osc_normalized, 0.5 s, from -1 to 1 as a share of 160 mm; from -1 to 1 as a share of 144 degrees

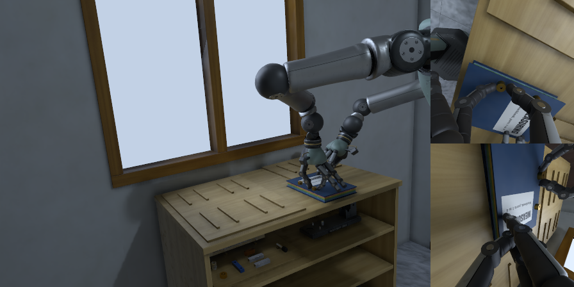R 440 314 38, -26 61 -75, -30 69 66, 0, tips 0 27 136, 23 9 156, 0 34 155, -23 9 155. L 298 410 44, 0 1 -100, 73 69 0, 16, tips 0 16 145, 23 -103 129, 0 -18 147, -23 -103 129. Base. Camera -843 782 495, 98 -2 -22, -4 -99 -10

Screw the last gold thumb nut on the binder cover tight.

[0.000, 0.000, 0.000, 0.000, 0.000, 0.000, 1.00, 0.000, 0.000, 0.000, 0.000, -0.003, -0.006, 0.000, -0.004, 0.008, 0.000, 0.010, 0.007, -0.001, 0.002, 0.001, -0.001, 0.000, -0.215, 1.00, 0.000, -0.167, -0.091, 0.000, 0.070, 0.059, 0.000, 0.234, -0.153, 0.000, 0.068, 0.056, 0.000, 0.000, 0.000]
